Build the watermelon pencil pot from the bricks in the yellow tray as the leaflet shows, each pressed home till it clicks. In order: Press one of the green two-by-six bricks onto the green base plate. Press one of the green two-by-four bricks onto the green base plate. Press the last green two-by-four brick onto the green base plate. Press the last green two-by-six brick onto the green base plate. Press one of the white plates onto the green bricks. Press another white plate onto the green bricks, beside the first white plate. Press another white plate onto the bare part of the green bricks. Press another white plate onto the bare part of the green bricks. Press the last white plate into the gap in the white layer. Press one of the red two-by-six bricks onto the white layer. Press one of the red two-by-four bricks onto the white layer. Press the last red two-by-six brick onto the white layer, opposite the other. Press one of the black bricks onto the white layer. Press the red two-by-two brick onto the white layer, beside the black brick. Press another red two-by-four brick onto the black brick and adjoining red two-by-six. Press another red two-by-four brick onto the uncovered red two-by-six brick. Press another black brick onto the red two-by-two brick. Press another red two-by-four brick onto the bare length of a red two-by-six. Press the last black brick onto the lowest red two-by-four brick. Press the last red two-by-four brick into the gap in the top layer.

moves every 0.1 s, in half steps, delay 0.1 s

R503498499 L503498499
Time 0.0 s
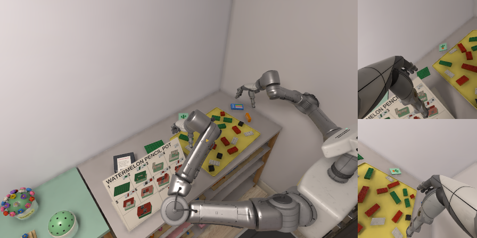C543 R598703506500600500443500582104t509490633i525612635m507613635r489613631e686701497 L506701431500600500557500418104t509510633i525388635m506387635r489387631e496695336

R503494499 L503494499
R503484499e498488499 L503484499e500488504
R501470498e500472500 L501468498e498474503
R502458497e497462501 L502456497e500462504
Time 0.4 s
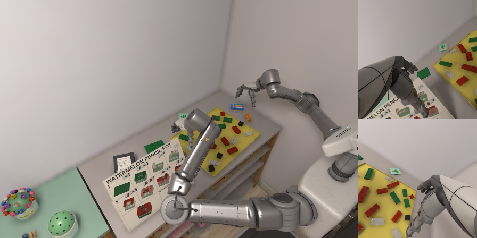C543 R598701506500600500443500582104t509490633i525612635m507613635r489613631e686700497 L506699432500600500557500418104t509510633i525388635m506387635r489387631e496693337

R504454498e493464500 L504454498e499462509
R503452499e496460500 L503454499e500462507
R503456499e498458499 L503456499e500460504
R503454499e498456499 L503454499e500458504
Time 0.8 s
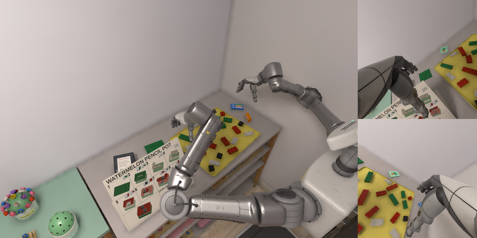C543 R598691506500600500443500582104t509490633i525612635m507613635r489613631e686691497 L506689431500600500557500418104t509510633i525388635m506387635r489387631e496684337

R502452497e498454499 L504452498e500456504
R502454497e497456501 L502452497e500456504
R503460499e497464498 L501460498e500464504
R503462499e498466499 L503462499e500466504
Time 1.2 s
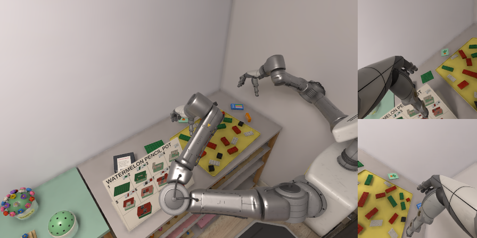C543 R598681506500600500443500582104t509490633i525612635m507613635r489613631e686681497 L506679431500600500557500418104t509510633i525388635m506387635r489387631e496674337

R501458498e498460499 L503458499e500462504
R503458499e500460500 L503458499e500460504
R504464498e500466500 L504464498e499464502
R504478498e503478499 L504476498e499476502
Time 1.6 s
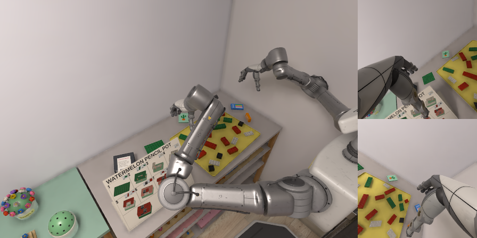C543 R598672506500600500443500582104t509490633i525612635m507613635r489613631e686672497 L506671431500600500557500418104t509510633i525388635m506387635r489387631e496665337

hold
hold
hold
hold
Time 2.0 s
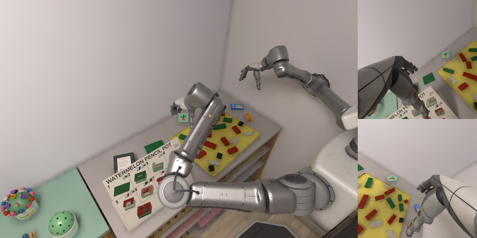C543 R598671506500600500443500582104t509490633i525612635m507613635r489613631e687669497 L507669431500600500557500418104t509510633i525388635m506387635r489387631e496662336

hold
B501501502
B505503510
B512508523
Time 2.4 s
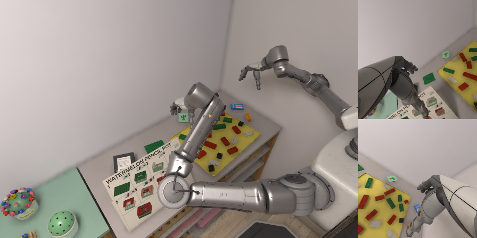C543 R597671506500600500443500582104t509490633i525612635m507613635r489613631e686669497 L506669431500600500557500418104t509510633i525388635m506387635r489387631e496662336

B520513537
B527518548
B532522559
B536526567
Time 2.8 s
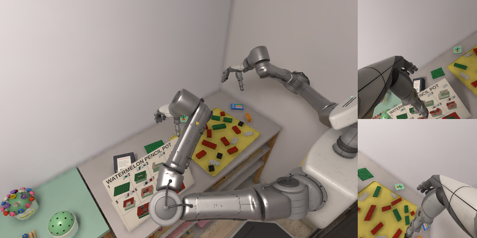C543 R567671502500600500433500574104t509490633i525612635m507613635r489613631e661669503 L486669417500600499567500426104t509510633i525388635m506387635r489387631e490662324

R501494493 B538527571
B538527572
B537527571
B535525567
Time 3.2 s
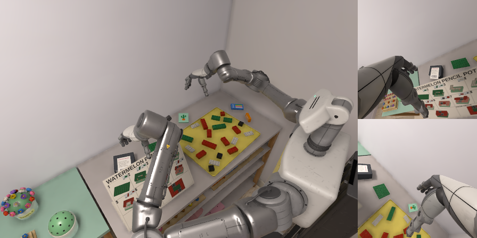C543 R516671485500600500419501558104t509490633i525612635m507613635r489613631e610669507 L456669384500600500581500442104t509510633i525388635m506387635r489387631e480662295

B532522559
B526518549
B519513536
B512508522
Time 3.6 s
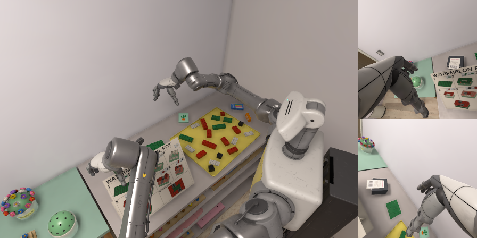C543 R480671465501600500410501544104t509490633i525612635m507613635r489613631e566669502 L437669355500600500590500456104t509510633i525388635m506387635r489387631e476662270

B505503509
hold
hold
L500498500
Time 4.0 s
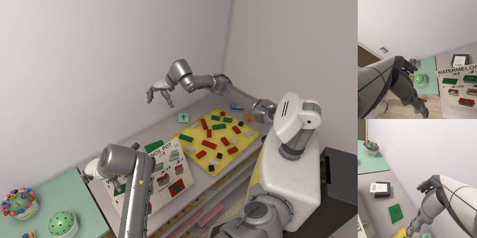C543 R476671462500600500409500541104t509490633i525612635m507613635r489613631e556669500 L436668351500600500591500459104t509510633i525388635m506387635r489387631e476662264

hold
hold
hold
hold
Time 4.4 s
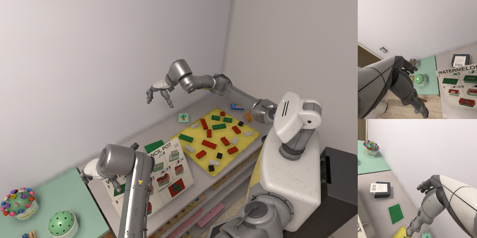C543 R475671461500600500409500541104t509490633i525612635m507613635r489613631e556669499 L435669351500600500591500459104t509510633i525388635m506387635r489387631e476662264

hold
E490501
E465502
E431504
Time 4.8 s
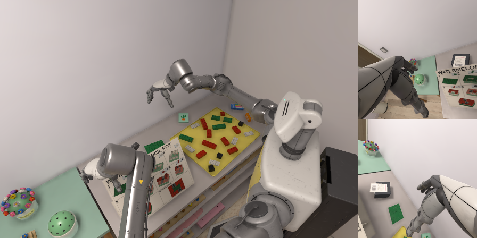C543 R476671462500600500409500541104t509490633i525612635m507613635r489613631e556669499 L436669351500600500591500459104t509510633i525388635m506387635r489387631e476662264

E402506
E386507
E390507
E412506
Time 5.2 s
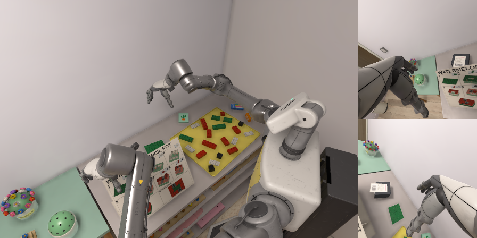C543 R476671462500600500409500541104t509490633i525612635m507613635r489613631e556669499 L436669351500600500591500459104t509510633i525388635m506387635r489387631e476662264

E447504
hold
hold
hold
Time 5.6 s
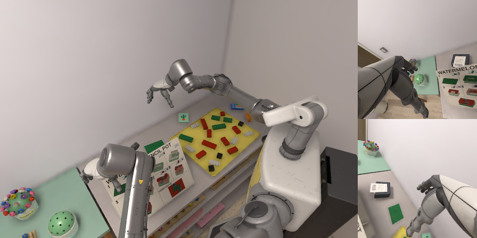C543 R476671462500600500409500541104t509490633i525612635m507613635r489613631e556669499 L436669351500600500591500459104t509510633i525388635m506387635r489387631e476662264

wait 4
Ri498500500m499491500r500498500
Ri496500500m499468493r499474500
Ri493500500m499444471r499442481
Ri494500500m501450453r500438454
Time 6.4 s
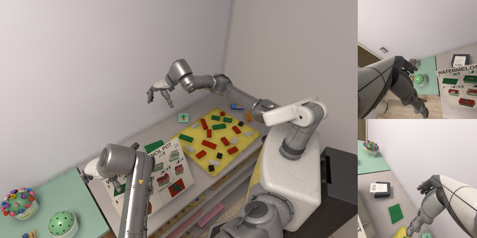C543 R476671462500600500409500541099t509490633i523612635m506599634r488605632e556669499 L436669351500600500591500459104t509510633i525388635m506387635r489387631e476662264

Rm502471456r501463447
Rr501488465
Ri499501500m500498490r501498487
Rr501500493
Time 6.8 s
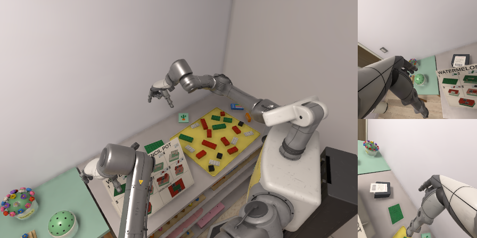C543 R476671462500600500409500541074t509490633i517612634m506548583r488544578e556669499 L436669351500600500591500459104t509510633i525388635m506387635r489387631e476662264

hold
R504500502t501504501i500498501
R507508503500496500500t501507501i500496501e512502508
R512520508500488500500t502510501i500493501e528498517
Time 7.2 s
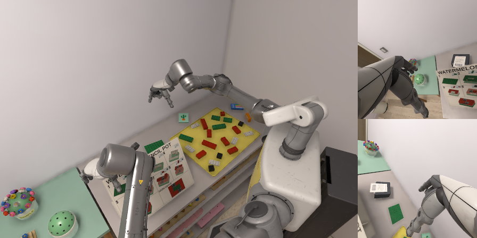C543 R476671462500600500409500541072t509491633i516611635m506547580r489543572e556669500 L436669351500600500591500459104t509510633i525388635m506387635r489387631e476662264

R519538515500480500500t502510500i500491500e548510526
R527554523500472500500t502509500i500490500e561528530
R531566529499466502500t502509500i500490500e570540529
R530570531497464501500t502509500i500490500e567554521
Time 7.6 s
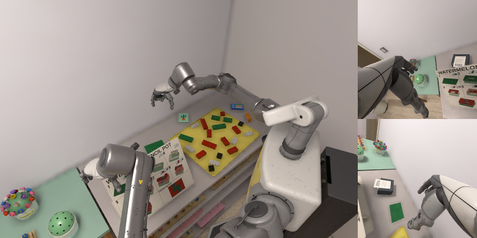C543 R479679465501600501404500528053t511504634i516599636m506547580r489543571e566671505 L436669351500600500591500459104t509510633i525388635m506387635r489387631e476662264

R531572529498464499500t502510500i500490500e562562513
R531572529500462500500t502509500i500490500
R533572530500462500500t500499500i500499500
R533572528500464500500t500508499i500490499m500500499r500500498
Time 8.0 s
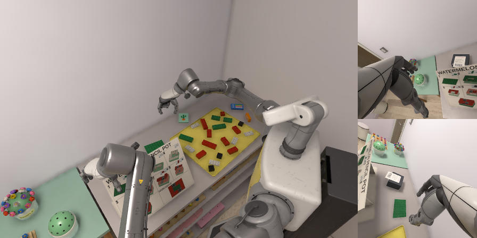C543 R485695471500600500400500499035t513515634i516586636m506547580r489543571e582683509 L436669351500600500591500459104t509510633i525388635m506387635r489387631e476662264

R532572527499464502500t500498500i500497500m500500501r499500500
R531572529499464502500t500502500i500497500m500500501r500500501
R531572529500462500500t500502500r500500501
R531572529500462500500t501511499i501488498m500500498r500500499
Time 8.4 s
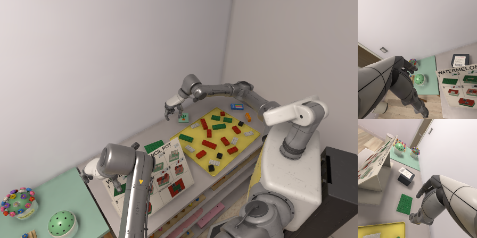C543 R492712478500600500404500472032t513517634i517582636m506547580r489543571e596689511 L436669351500600500591500459104t509510633i525388635m506387635r489387631e476662264

R531572529500464500500t500500499i500499500m500499500r500500499
R532572527501464498500t500499500m500500501r500500501
R532572527501462498500m500500501r500500501
R531572529500462500500
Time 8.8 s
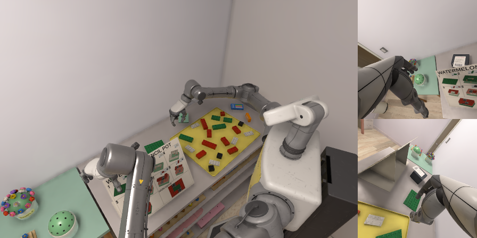C543 R498728484500600500416500446026t514520633i517579635m507547580r489543571e604692510 L436669351500600500591500459104t509510633i525388635m506387635r489387631e476662264

R529570528500464500500
R532572527500462500500
R532572527500462500500
R530572526501464498500
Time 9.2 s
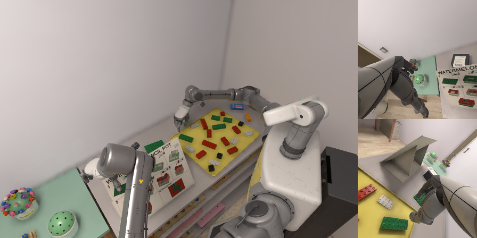C543 R505744491500600499435499424028t514520634i517580636m507547580r489543572e606697509 L436669351500600500591500459104t509510633i525388635m506387635r489387631e476662264

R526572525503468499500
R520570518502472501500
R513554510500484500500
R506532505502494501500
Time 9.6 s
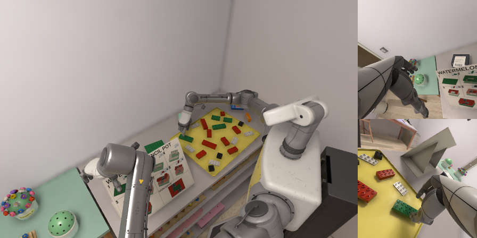C543 R510761496500600499455499410028t514520634i517580636m507547580r489543572e604703507 L436669351500600500591500459104t509510633i525388635m506387635r489387631e476662264

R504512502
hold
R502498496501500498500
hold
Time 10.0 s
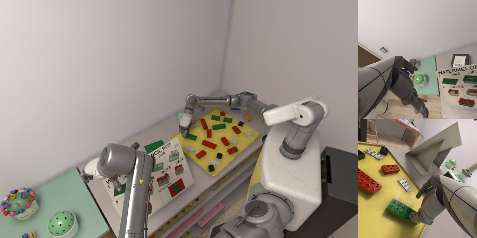C543 R511765497500600500458500409028t514520634i517580636m507547580r489543572e603704506 L436669351500600500591500459104t509510633i525388635m506387635r489387631e476662264

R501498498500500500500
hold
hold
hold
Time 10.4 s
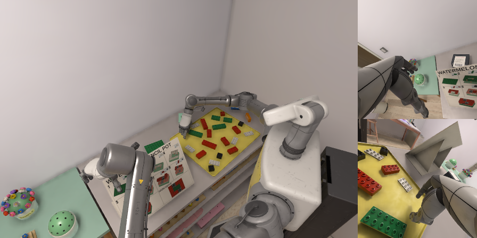C543 R511765497500600500458500409028t514520634i517580636m507547580r489543572e603704506 L436669351500600500591500459104t509510633i525388635m506387635r489387631e476662264

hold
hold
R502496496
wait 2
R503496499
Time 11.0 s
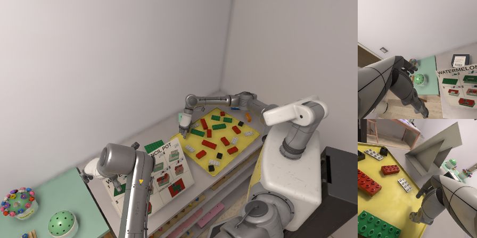C543 R511765497500600500458500409028t514520634i517580636m507547580r489543572e603704506 L436669351500600500591500459104t509510633i525388635m506387635r489387631e476662264

R504490502
R509482504
R525474513
R544474524500498500500
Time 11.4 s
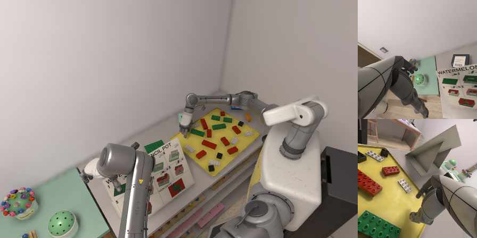C543 R512763497500600500458500409028t514520634i517581636m507547580r489543572e604703506 L436669351500600500591500459104t509510633i525388635m506387635r489387631e476662264

R563482535
R572494541500498500500
R566510538
R551520532500498500500
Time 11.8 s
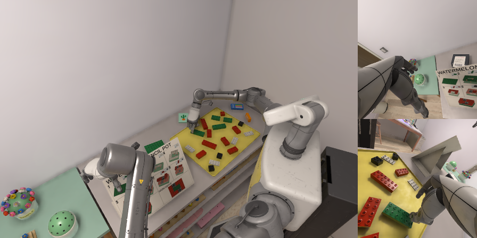C543 R526760506500600500459500409028t514520634i517581636m507547580r489543572e615698508 L436669351500600500591500459104t509510633i525388635m506387635r489387631e476662264

R529524518
R513520506
R504510500
hold
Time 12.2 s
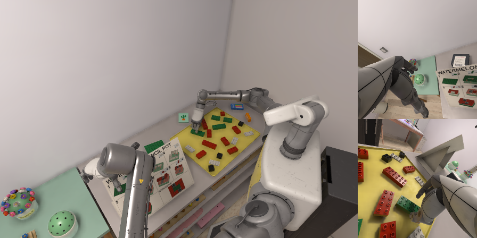C543 R531765509500600500460500408028t514520634i517581636m507547580r489543572e619699508 L436669351500600500591500459104t509510633i525388635m506387635r489387631e476662264

hold
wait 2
R501504498
R501512498
R501518498
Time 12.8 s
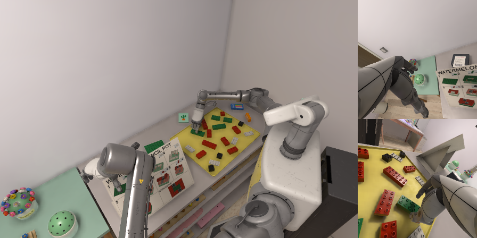C543 R531766509500600500460500408028t514520634i517581636m507547580r489543572e619699508 L436669351500600500591500459104t509510633i525388635m506387635r489387631e476662264

R499522497t500502500i499498500
R499520497t501505500i500495500
R501514498i500494500
R503506499t501504501i500494500
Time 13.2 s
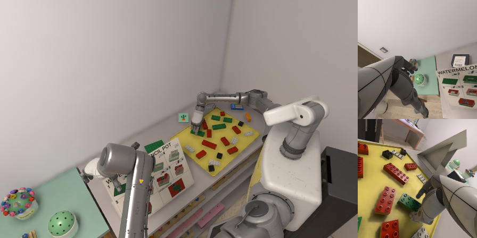C543 R531770509500600500460500408025t514522634i516579636m507547580r489543572e618702507 L436669351500600500591500459104t509510633i525388635m506387635r489387631e476662264

Rt501503501i500494500
Rt501504500i500494500
Rt501506500i500494500
Rt500505499i500495499
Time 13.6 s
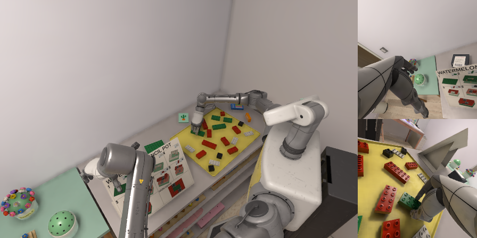C543 R531771509500600500460500408017t515526635i517572636m507547580r489543572e618702507 L436669351500600500591500459104t509510633i525388635m506387635r489387631e476662264

Rt501514497i502486496m500500498r500500497
R501488498t502523493i503478492m500500496
R500474496t502526492i504476491r500500497
R494454495500504500500t502527492i504475491m500500497r500500497
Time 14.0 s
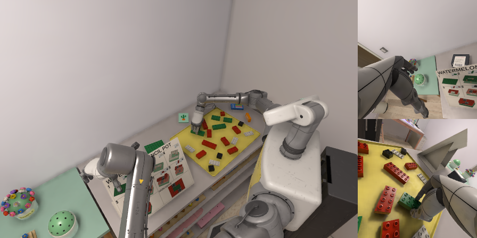C543 R531770509500600500460500408014t515528634i516570636m507547577r489544569e618702507 L436669351500600500591500459104t509510633i525388635m506387635r489387631e476662264

R481442489500508500500t502526492m500500497r500500497
R452454476500516500500t503526492m500500497r500500497
R424478464500524500500t502527492m500500497r500501497
R411494460500528500500t502527492m500500497r500501497
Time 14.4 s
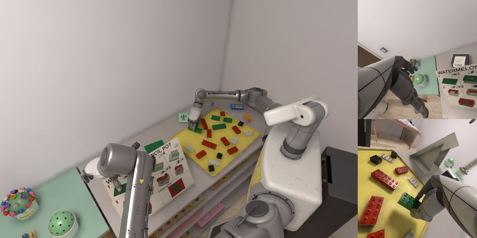C543 R523760506500600500452500413014t515528634i517570636m507547574r489544565e617699508 L436668351500600500591500459104t509510633i525388635m506387635r489387631e476662264

R411500460500530500500t502527492m500500497r500501497
R411502458499532502500t502526492m500500497r500501497
R411504458501532503500t502526492m500501497
R411504458501530503500t502526492r500501499
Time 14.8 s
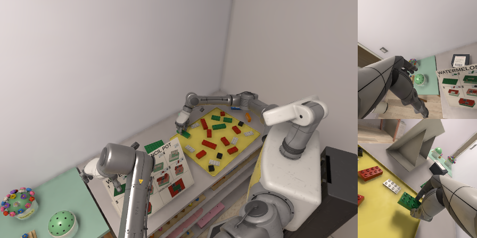C543 R503761497501600499433500426014t515528635i516570636m507547570r489545561e605704506 L436669351500600500591500459104t509510633i525388635m506387635r489387631e476662264

R411504458501530503500t502526492m500501498r500501499
R411504458502530501500t502526492
R412506461502530501500t502526492
R422514465501526503500t502526492
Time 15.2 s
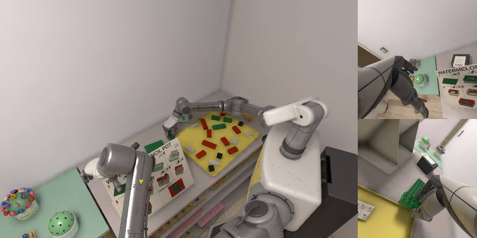C543 R483762488501600500418501443015t515528635i516570636m507548567r489546560e591710501 L436669351500600500591500459104t509510633i525388635m506387635r489387631e476662264

R437522470501522503500t502526492
R462526481501514503500t502526492
R486522492t502526492
R499514497t502526492
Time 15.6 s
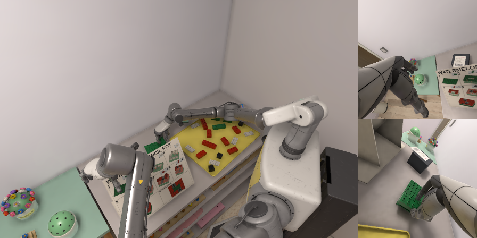C543 R471767483501600499411500454015t515528635i516570636m507548567r489546560e580715495 L435669351500600500591500459104t509510633i525388635m506387635r489387631e476662264

Rt502526492
Rt502526492
Rt502526492
Rt502526492
Rt501526492
Rt501526492
Rt501526492
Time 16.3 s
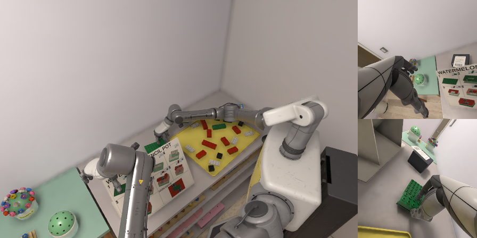C543 R471768483500600500411500454015t515528635i516570636m507548567r489546560e580716494 L436669351500600500591500459104t509510633i525388635m506387635r489387631e476662264

Rt501526492
R499502497502502501500t501526491
R497506497503504499500t501526491
R499506497t501526492i504475491
R501504498t501526492
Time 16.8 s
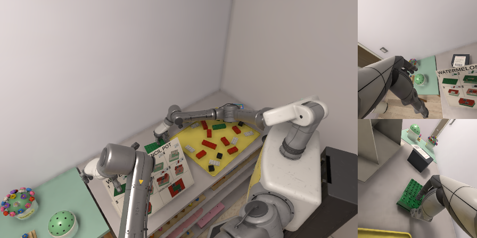C543 R471769483501600501410501456015t515529634i516570636m507548567r489546560e580716494 L436669351500600500591500459104t509510633i525388635m506387635r489387631e476662264

R503504499t501526492
R503502499t501526492
Rt501526492
Rt501526492
Rt501526492
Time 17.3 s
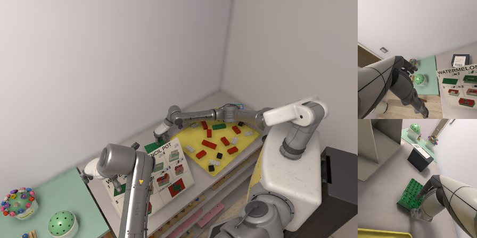C543 R470770483500600501410501456015t515528634i516570636m507548567r489546560e579717493 L436669351500600500591500459104t509510633i525388635m506387635r489387631e476662264

Rt501526492
Rt501526492
Rt501526492
Rt501526492
Rt501526492
R503502499t501530489i505471488
R503508499t502533488i506468487
R503514499t502533488i503467486
R503520499t502533488
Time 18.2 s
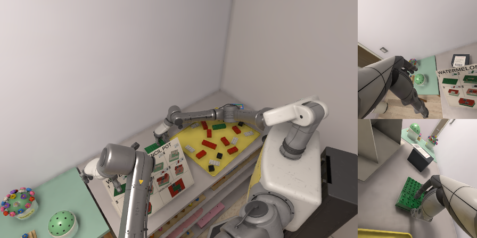C543 R470770483500600501410501456014t515529634i522570636m507548567r489546560e579717493 L436669351500600500591500459104t509510633i525388635m506387635r489387631e476662264

R502526501500500500500t502534488i503468486
R503530503t504534487
R503534503t504535487
R503536503t504535487
